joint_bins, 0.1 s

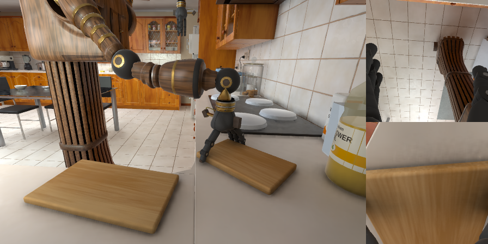R joints 39 19 48 15 -88 -58, 639 -437 907, 1 0 -100, 70 71 1, 126, tips 0 -94 132, 23 93 134, 0 93 135, -23 93 134. L joints -3 147 115 -37 67 -76, 434 371 1379, 0 0 -100, 0 -100 0, 126, tips 0 76 145, 23 -74 147, 0 -74 147, -23 -74 147. Torso joints 912. Camera 542 -1003 1195, -6 95 -31, 100 7 2

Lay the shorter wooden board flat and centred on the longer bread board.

124 132 134 132 126 114 255 128 128 128 128 128 128 128 128 128 128 128 128 128 128 128 128 128 128 255 128 128 128 128 128 128 128 128 128 128 128 128 128
